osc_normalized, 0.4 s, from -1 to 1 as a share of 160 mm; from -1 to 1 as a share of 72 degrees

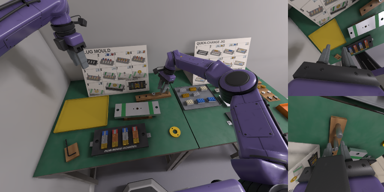R 637 -216 67, -10 23 -97, -93 -37 0, 29. L 599 180 322, 0 0 -100, -65 -76 0, 38. Base. Camera 128 -13 596, 66 -11 -74, -17 -99 0

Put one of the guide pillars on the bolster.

[0.000, 0.000, 0.000, 0.000, 0.000, 0.000, 0.99, 0.000, 0.000, 0.000, 0.000, 0.000, 0.000, 0.20, 0.000, 0.000, 0.000]
